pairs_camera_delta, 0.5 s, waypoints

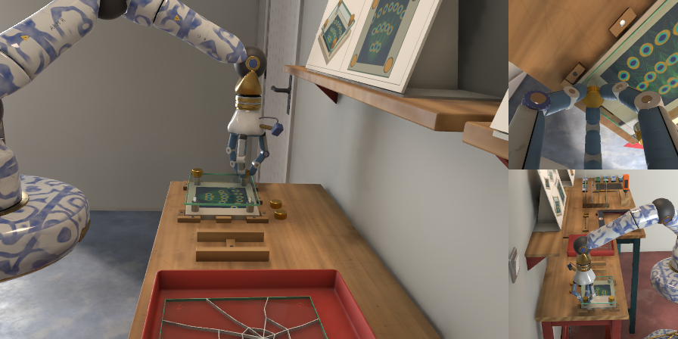R -23 1 998, -6 96 29, -94 4 -33, 18, tips 0 -17 146, 14 9 146, -16 9 146. Base. Camera 342, 6 -96 -29

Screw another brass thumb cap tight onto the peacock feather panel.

position x=+0 y=-1 z=+0 rotation rx=+0.6 ry=-10.9 rz=-3.3 grip=+5 thumb thumb_x=+0 thumb_y=-3 thumb_z=+0 index index_x=+2 index_y=+1 index_z=+0 middle middle_x=-3 middle_y=+2 middle_z=+0 | base forward=+0 left=+0 turn_left=+0.0
